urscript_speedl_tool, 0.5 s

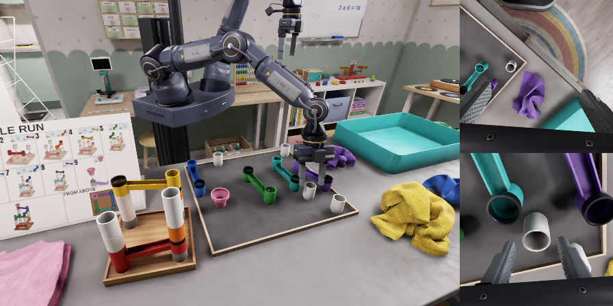R 261 446 596, 3 97 -26, 99 0 11, 52. L 223 119 985, 0 100 0, 56 0 83, 110. Base. Camera 1298, 0 50 87, 100 -1 0

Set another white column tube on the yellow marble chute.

speedl(in_tool([0.013, 0.001, 0.049, 0.00, 0.00, 0.00]), a=5) # right
rq_move(135) # right
speedl(in_tool([0.000, 0.000, 0.000, 0.00, 0.00, 0.00]), a=5) # left
rq_move(0) # left
set_base([0.000, 0.000, 0.000])
